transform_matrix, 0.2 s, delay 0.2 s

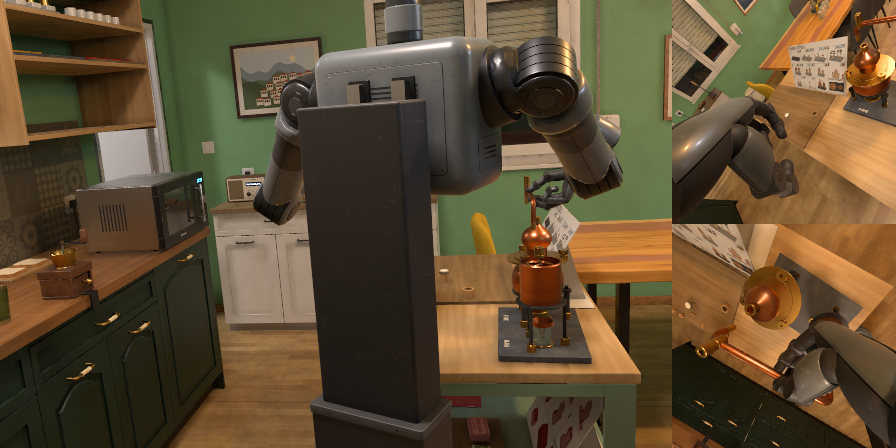R 665 -26 1182, -15 96 -24, 17 -22 -96, 5, tips 17 37 123, 25 58 124, 6 58 125, -14 43 56. L 522 350 1278, 0 0 -100, -100 9 0, 17, tips 17 -23 108, 26 -69 109, 6 -44 75, -13 -40 67. Base. Camera -937 -512 1464, 81 56 -20, 55 -83 -8
right matrix: 0.974 0.172 -0.147 0.665 0.182 -0.217 0.959 -0.026 0.133 -0.961 -0.242 1.182; gripper: 0.005; thumb: 0.017 0.037 0.123; index: 0.025 0.058 0.124; middle: 0.006 0.058 0.125; ring: -0.014 0.043 0.056
left matrix: -0.086 -0.996 -0.003 0.522 -0.996 0.086 0.002 0.350 -0.002 0.003 -1.000 1.278; gripper: 0.017; thumb: 0.017 -0.023 0.108; index: 0.026 -0.069 0.109; middle: 0.006 -0.044 0.075; ring: -0.013 -0.040 0.067
base: 0.000 0.000 0.000

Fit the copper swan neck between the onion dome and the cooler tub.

right matrix: 0.974 0.172 -0.146 0.665 0.182 -0.217 0.959 -0.024 0.134 -0.961 -0.243 1.183; gripper: 0.000; thumb: 0.022 0.073 0.104; index: 0.023 0.035 0.113; middle: 0.006 0.039 0.114
left matrix: -0.086 -0.996 -0.001 0.521 -0.996 0.086 0.002 0.352 -0.002 0.001 -1.000 1.277; ring: -0.013 -0.040 0.066
base: -0.001 0.000 -0.016
